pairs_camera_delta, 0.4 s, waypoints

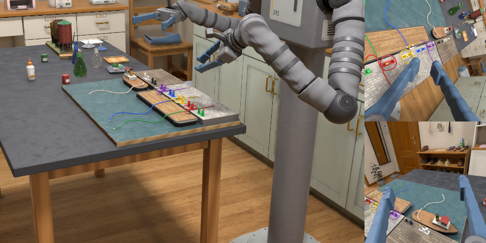R -130 -389 2049, -52 37 -77, -85 -25 45, 124. L 63 -190 1711, -59 31 75, 18 -85 50, 22. Camera 1430, 2 -93 -36

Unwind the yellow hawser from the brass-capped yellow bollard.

R: position x=+0 y=+0 z=+0 | L: position x=-44 y=+37 z=+100 rotation rx=-2.3 ry=+0.1 rz=-15.4 grip=-5
